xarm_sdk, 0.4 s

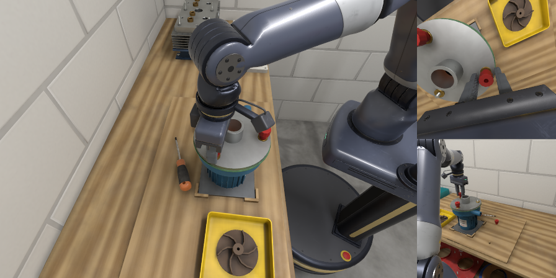R 397 456 213, 0 1 -100, -29 96 0, 35. Base. Camera 262 693 596, 33 -52 -78, -85 -53 0
arm.set_servo_cartesian([397.0, 456.3, 213.4, 179.7, 0.3, -163.1])
arm.set_gripper_position(268)
base.move(0.0, 0.0, 0.0)

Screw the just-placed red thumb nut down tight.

arm.set_servo_cartesian([396.3, 456.5, 213.2, 180.4, 0.3, -106.9])
